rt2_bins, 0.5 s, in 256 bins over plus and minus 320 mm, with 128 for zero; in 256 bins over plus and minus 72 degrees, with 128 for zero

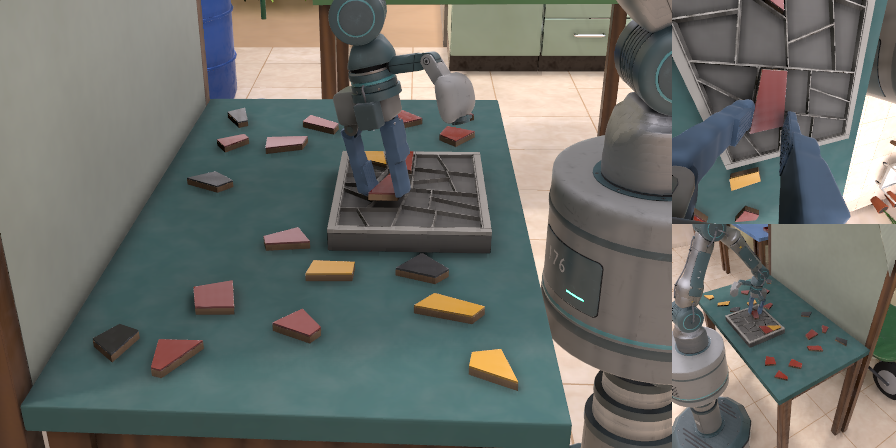R 402 -88 65, -16 17 -97, -66 71 24, 37. Base. Camera 870 1006 604, -29 -85 -45, -94 33 -2

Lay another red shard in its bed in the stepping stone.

0 128 128 126 128 128 128 162 128 128 128
